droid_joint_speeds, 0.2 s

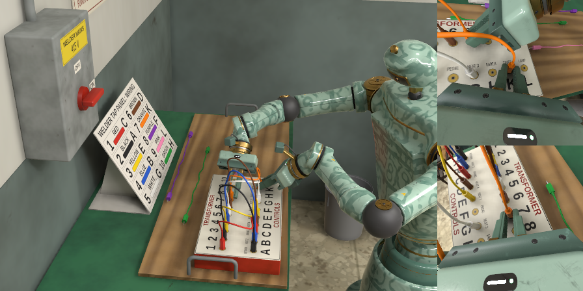R joints 92 19 -69 74 101 -66 3, 683 23 81, 32 65 -69, 90 -44 1, 14. L joints 99 31 -86 116 63 -71 76, 581 -7 84, 61 -48 -63, -62 -78 0, 14. Torso joints 184. Base. Camera 1003 1364 993, -18 -86 -48, -98 20 1

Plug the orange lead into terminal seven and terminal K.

[0.01, -0.01, 0.00, -0.01, 0.01, -0.01, 0.00, 0.79, 0.01, 0.00, 0.00, -0.01, 0.02, 0.00, -0.01, 0.79, 0.000, 0.000, 0.000, 0.00]
